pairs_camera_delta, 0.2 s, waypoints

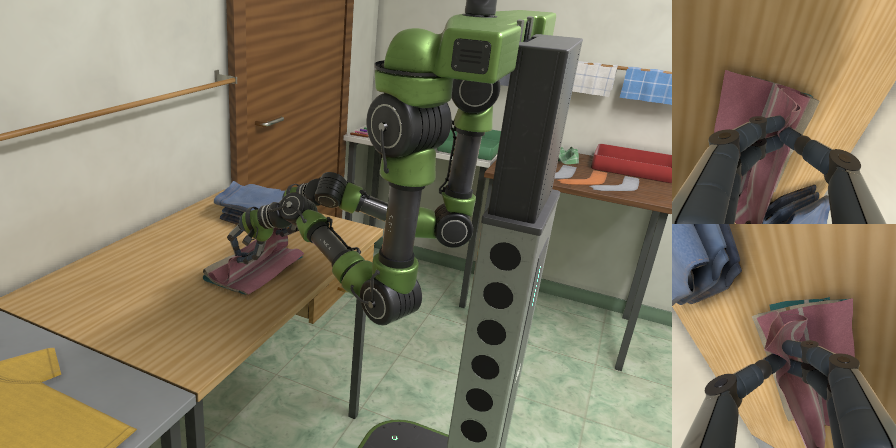R -164 14 1757, -46 69 56, 65 69 -32, 0, tips 0 -6 141, 12 7 144, -12 6 144. L -256 82 1591, -47 69 55, -83 -55 -2, 0, tips 0 4 141, 12 -7 145, -12 -7 144. Base. Camera 1631, 5 -91 -41

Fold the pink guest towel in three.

R: position x=-18 y=-28 z=-2 rotation rx=-0.9 ry=+0.7 rz=-1.7 grip=+1 thumb thumb_x=+0 thumb_y=+17 thumb_z=-10 index index_x=+0 index_y=-14 index_z=-7 middle middle_x=+0 middle_y=-14 middle_z=-7 | L: position x=-18 y=-28 z=-1 rotation rx=-1.1 ry=+0.8 rz=-1.9 thumb thumb_x=+0 thumb_y=-17 thumb_z=-9 index index_x=+0 index_y=+15 index_z=-7 middle middle_x=+0 middle_y=+15 middle_z=-7 | base forward=+0 left=+0 turn_left=+0.0
